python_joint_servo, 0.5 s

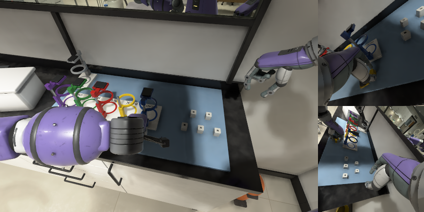R joints 113 102 -94 120 101 -60 -17, 349 -372 203, 0 0 -100, 83 55 0, 17, tips 15 24 124, 16 69 125, 6 44 74, -10 40 66. L joints 81 24 -100 122 27 -88 89, 373 -17 33, 1 6 -100, -97 22 0, 12, tips 15 -28 124, 16 -66 125, 6 -43 74, -10 -40 66. Torso joints 517. Base. Head -14 49. Camera 106 -18 495, 64 -15 -75, -23 -97 0
right.servo_j([1.971, 1.777, -1.645, 2.095, 1.768, -1.056, -0.302])
right.gripper.move(0.017)
right.move_thumb(0.015, 0.024, 0.124)
right.move_index(0.016, 0.069, 0.125)
right.move_middle(0.006, 0.044, 0.074)
right.move_ring(-0.010, 0.040, 0.066)
left.servo_j([1.421, 0.426, -1.737, 2.134, 0.464, -1.531, 1.550])
left.gripper.move(0.012)
left.move_thumb(0.015, -0.028, 0.124)
left.move_index(0.016, -0.066, 0.125)
left.move_middle(0.006, -0.043, 0.074)
left.move_ring(-0.010, -0.040, 0.066)
torso.move(0.517)
base.move(0.000, 0.000, 0.000)
head.move(-0.236, 0.853)

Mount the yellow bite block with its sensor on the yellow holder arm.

right.move_index(0.015, 0.069, 0.125)
right.move_middle(0.006, 0.044, 0.073)
left.servo_j([1.414, 0.428, -1.742, 2.128, 0.454, -1.524, 1.550])
left.gripper.move(0.001)
left.move_thumb(0.014, -0.035, 0.124)
left.move_index(0.016, -0.057, 0.125)
left.move_middle(0.006, -0.043, 0.075)
left.move_ring(-0.010, -0.041, 0.066)
